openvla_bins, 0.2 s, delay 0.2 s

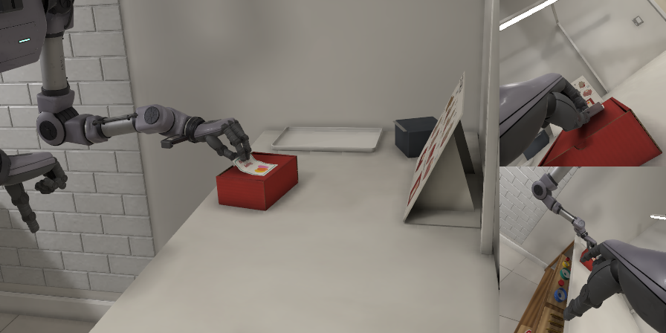R -355 64 1139, 34 74 58, 31 -67 68, 64, tips 15 -7 125, 25 100 126, 5 43 74, -11 40 66, -27 38 59. L -19 -21 1523, 65 74 -16, -53 60 60, 0, tips 15 -41 124, 21 -52 124, 5 -52 124, -12 -43 56, -28 -40 51. Base. Camera 588, -8 -94 -34

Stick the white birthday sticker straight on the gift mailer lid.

128 128 128 128 128 128 168 128 128 128 128 128 128 128 128 128 128 128 128 128 128 128 130 129 127 139 120 144 0 127 134 130 129 125 130 128 126 129 128 128 128 128 128 128 128 128 128
